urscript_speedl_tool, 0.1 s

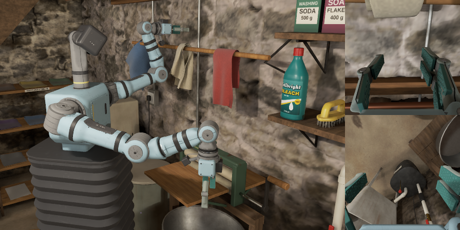R 113 565 967, 0 100 0, 20 0 98, 120. L 50 44 1789, 82 5 58, -58 1 82, 69. Camera 1662, 0 28 96, 100 0 0

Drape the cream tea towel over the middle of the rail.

speedl(in_tool([0.000, 0.000, 0.000, 0.00, 0.00, 0.00]), a=5) # right
rq_move(0) # right
speedl(in_tool([-0.030, 0.012, -0.135, -0.20, -0.58, 0.03]), a=5) # left
rq_move(62) # left
